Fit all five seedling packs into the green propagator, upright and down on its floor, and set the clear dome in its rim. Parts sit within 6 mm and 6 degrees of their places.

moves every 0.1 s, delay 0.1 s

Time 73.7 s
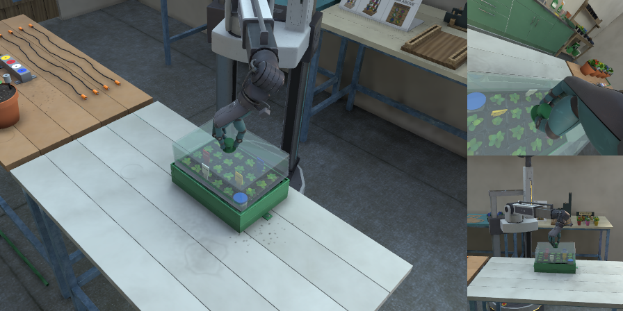C540 R501705516506600499400506498019t515529622i521565623m504561623r487557619l472559608e525656545

R497502500
R494500500
R494500500
R496500500
R498501500500500502500
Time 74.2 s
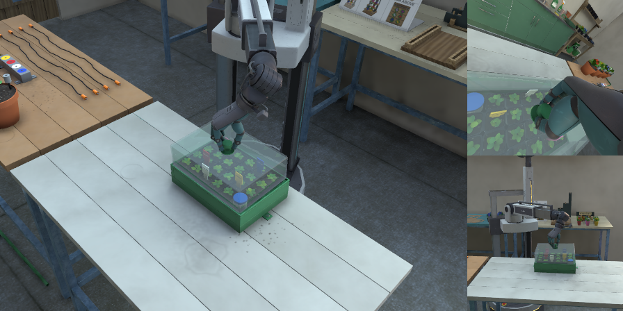C540 R500707516506600499400506498019t516528622i521564623m504560623r487557619l472559608e524658545

R500502501500500503500t502515495i499492498m500495498
R502503501500500503500
R502503500499500503500
R502503500
R502502501500500501500
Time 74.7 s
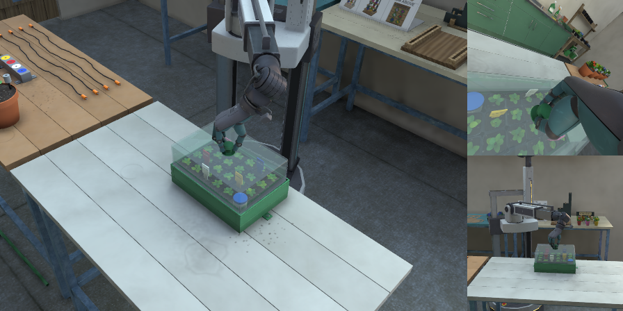C540 R501709516501600498400501498019t516528622i521564623m503560623r487557619l472559608e527660546

hold
R500500500
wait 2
Rt501507498i500496499m501497499
Rt500499500i500499500m500499500
Ri500501500m500501500r500501500l500501500
hold
Rt500500499i500501500m500501500r500502500l500502500
R498499500t500499500i500501500m500501500r500502500l500502500
